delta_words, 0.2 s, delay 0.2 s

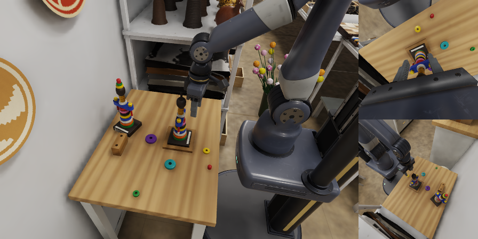R 71 479 573, 0 100 0, -33 0 -95, 51. Base. Camera 677, 2 68 73, 100 -2 0

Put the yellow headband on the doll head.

R right 33 down 88 near 23 tipnear 1 cw 1 B500500500
